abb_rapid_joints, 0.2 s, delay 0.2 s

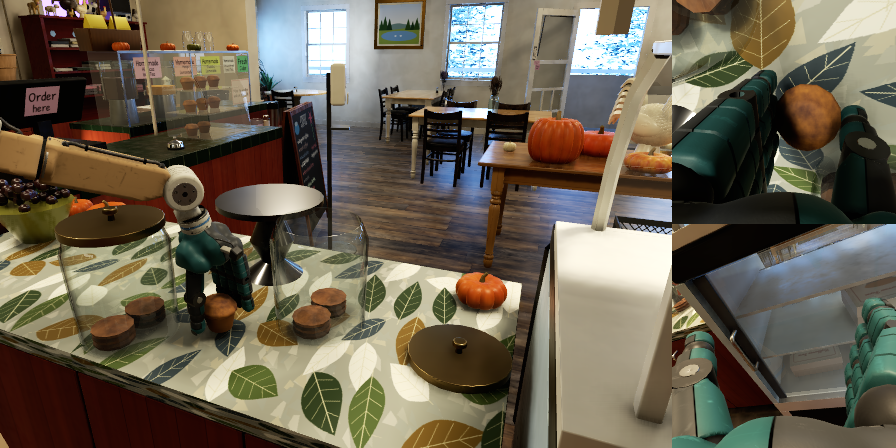R joints 12 37 60 123 -66 10, 584 -343 113, 60 78 -17, 71 -62 -34, 156, tips 0 -96 181, 43 93 184, 14 93 184, -14 93 184, -43 93 184. L joints -21 79 89 75 -55 25, 348 689 78, 24 10 -97, -83 -49 -26, 74, tips 0 81 187, 43 -18 196, 14 -18 196, -14 -18 196, -43 -18 196. Torso joints 640. Camera 253 -210 569, 34 87 -35, 93 -36 0
T_ROB_R: MoveAbsJ [11.9,37.4,59.7,123.4,-65.9,10.2], vmax, fine, tool0;
T_ROB_R: g_MoveTo 156.4;
T_ROB_R: Set_thumb [0.0,-95.8,180.6];
T_ROB_R: Set_index [42.7,92.9,183.7];
T_ROB_R: Set_middle [14.2,92.9,183.7];
T_ROB_R: Set_ring [-14.2,92.9,183.7];
T_ROB_R: Set_little [-42.7,92.9,183.7];
T_ROB_L: MoveAbsJ [-20.8,78.7,88.9,75.3,-55.2,24.8], vmax, fine, tool0;
T_ROB_L: g_MoveTo 73.7;
T_ROB_L: Set_thumb [0.0,81.3,186.9];
T_ROB_L: Set_index [42.7,-18.3,196.4];
T_ROB_L: Set_middle [14.2,-18.3,196.4];
T_ROB_L: Set_ring [-14.2,-18.3,196.4];
T_ROB_L: Set_little [-42.7,-18.3,196.4];
Set_torso [639.6];

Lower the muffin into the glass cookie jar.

T_ROB_L: MoveAbsJ [-20.5,93.1,85.7,92.3,-59.7,23.4], vmax, fine, tool0;
T_ROB_L: g_MoveTo 57.5;
T_ROB_L: Set_thumb [0.0,74.2,189.1];
T_ROB_L: Set_index [42.7,-14.2,195.8];
T_ROB_L: Set_middle [14.2,-18.8,196.2];
T_ROB_L: Set_ring [-14.2,-18.8,196.2];
T_ROB_L: Set_little [-42.7,-14.2,195.8];
